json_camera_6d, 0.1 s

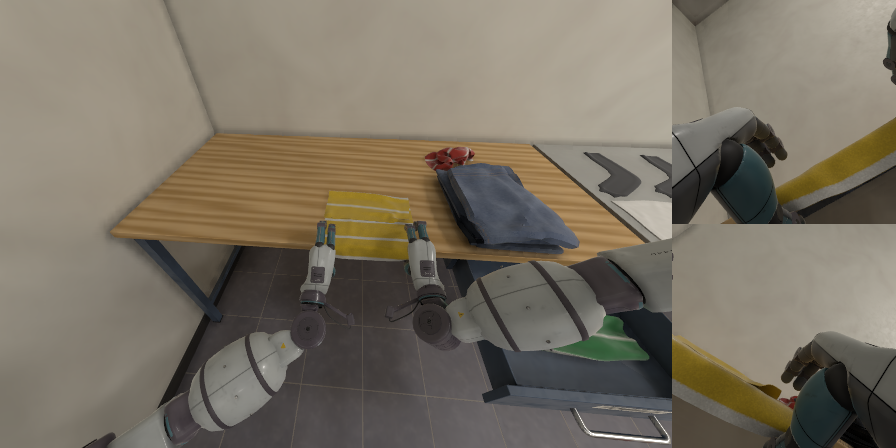R 221 62 680, 7 -23 97, 5 -97 -23, 79, tips 21 8 153, 30 107 154, 6 108 154. L -22 55 682, 8 -42 90, -2 91 42, 75, tips 21 -10 153, 30 -105 154, 5 -106 154. Base. Head 5 45. Camera 1328, 0 -71 -71
{"right": {"position": [0.221, 0.062, 0.680], "rotation": [-0.996, -0.061, 0.061, 0.045, -0.972, -0.229], "gripper": 0.079, "thumb": [0.021, 0.008, 0.153], "index": [0.030, 0.107, 0.154], "middle": [0.006, 0.108, 0.154]}, "left": {"position": [-0.022, 0.055, 0.682], "rotation": [0.997, 0.055, -0.061, -0.024, 0.906, 0.422], "gripper": 0.075, "thumb": [0.021, -0.010, 0.153], "index": [0.030, -0.105, 0.154], "middle": [0.005, -0.106, 0.154]}, "base": [0.000, 0.000, 0.000], "head": [0.087, 0.785]}

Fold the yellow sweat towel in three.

{"right": {"position": [0.220, 0.061, 0.669], "rotation": [-0.996, -0.061, 0.060, 0.046, -0.972, -0.229], "gripper": 0.079, "thumb": [0.021, 0.008, 0.153], "index": [0.030, 0.108, 0.154], "middle": [0.006, 0.108, 0.154]}, "left": {"position": [-0.023, 0.054, 0.673], "rotation": [0.997, 0.055, -0.061, -0.024, 0.906, 0.423], "gripper": 0.075, "thumb": [0.021, -0.010, 0.153], "index": [0.030, -0.105, 0.154], "middle": [0.006, -0.106, 0.154]}, "base": [0.000, 0.000, 0.000], "head": [0.088, 0.785]}
